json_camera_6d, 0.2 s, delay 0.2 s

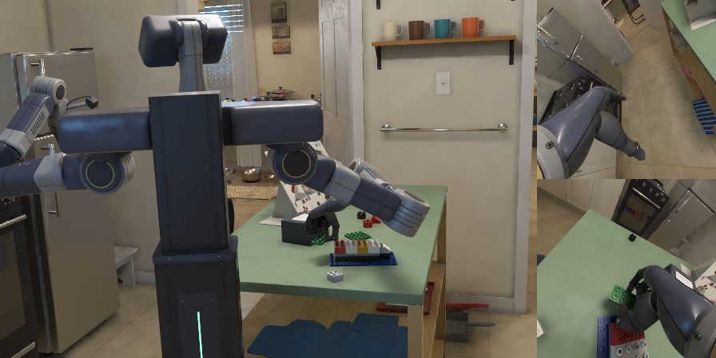R 152 182 1856, -2 99 10, -85 -7 52, 16, tips 17 25 107, 17 67 108, 6 45 62, -10 43 56, -22 42 51. L -539 -48 1786, 5 98 20, 2 20 -98, 96, tips 15 12 123, 21 -106 124, 4 -106 125, -13 -107 122, -28 -104 102. Base. Camera 1426, -5 -98 -20
{"right": {"position": [0.152, 0.182, 1.856], "rotation": [-0.521, 0.078, -0.850, -0.853, -0.070, 0.517], "gripper": 0.016, "thumb": [0.017, 0.025, 0.107], "index": [0.017, 0.067, 0.108], "middle": [0.006, 0.045, 0.062], "ring": [-0.010, 0.043, 0.056], "little": [-0.022, 0.042, 0.051]}, "left": {"position": [-0.539, -0.048, 1.786], "rotation": [0.998, -0.054, 0.012, 0.023, 0.200, -0.980], "gripper": 0.096, "thumb": [0.015, 0.012, 0.123], "index": [0.021, -0.106, 0.124], "middle": [0.004, -0.106, 0.125], "ring": [-0.013, -0.107, 0.122], "little": [-0.028, -0.104, 0.102]}, "base": [0.000, 0.000, 0.000]}

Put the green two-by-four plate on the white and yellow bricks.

{"right": {"position": [0.254, 0.176, 1.853], "rotation": [-0.231, 0.085, -0.969, -0.973, 0.000, 0.232], "gripper": 0.001, "thumb": [0.018, 0.032, 0.104], "index": [0.019, 0.057, 0.105], "middle": [0.006, 0.045, 0.063], "ring": [-0.010, 0.044, 0.055], "little": [-0.021, 0.041, 0.051]}, "left": {"position": [-0.539, -0.048, 1.786], "rotation": [0.998, -0.054, 0.012, 0.023, 0.200, -0.980], "gripper": 0.096, "thumb": [0.015, 0.012, 0.123], "index": [0.021, -0.106, 0.124], "middle": [0.004, -0.106, 0.125], "ring": [-0.013, -0.107, 0.122], "little": [-0.028, -0.104, 0.102]}, "base": [0.000, 0.000, 0.000]}
